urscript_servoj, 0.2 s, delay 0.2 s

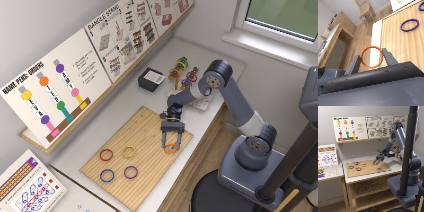R joints -1 49 93 55 82 -125, 415 189 916, -37 81 -46, 92 25 -31, 66. Torso joints 487. Base. Camera 90 815 2078, 34 -54 -77, -85 -53 0
servoj([-0.0186, 0.8575, 1.6276, 0.9668, 1.4248, -2.1831])
rq_move(103)
set_torso([0.487])
set_base([0.000, 0.000, 0.0000])

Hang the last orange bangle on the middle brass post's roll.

servoj([0.3286, 0.8335, 1.6968, 0.9679, 1.6326, -2.0062])
rq_move(123)
